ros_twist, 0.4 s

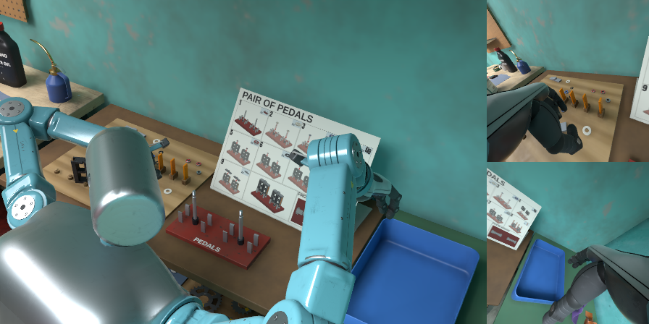R 422 -340 361, 0 0 -100, 97 -26 0, 96, tips 15 -12 123, 21 106 124, 4 106 125. L 490 310 99, 36 -18 -91, -45 -89 0, 19, tips 16 -23 106, 17 -71 108, 6 -43 74. Base. Camera -293 -671 1067, 61 52 -60, 66 -75 1

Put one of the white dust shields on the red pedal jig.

right_twist: {linear: {x: 0.000, y: 0.000, z: 0.000}, angular: {x: 0.00, y: 0.00, z: 0.00}}
right_gripper: {position: 0.096}
right_thumb: {thumb_x: 0.000, thumb_y: 0.000, thumb_z: 0.000}
right_index: {index_x: 0.000, index_y: 0.000, index_z: 0.000}
right_middle: {middle_x: 0.000, middle_y: 0.000, middle_z: 0.000}
left_twist: {linear: {x: 0.005, y: -0.007, z: -0.118}, angular: {x: 0.00, y: 0.00, z: -0.22}}
left_gripper: {position: 0.019}
left_thumb: {thumb_x: 0.000, thumb_y: 0.000, thumb_z: 0.000}
left_index: {index_x: 0.000, index_y: 0.000, index_z: 0.000}
left_middle: {middle_x: 0.000, middle_y: 0.000, middle_z: 0.000}
cmd_vel: {linear: {x: 0.000, y: 0.000}, angular: {z: 0.000}}
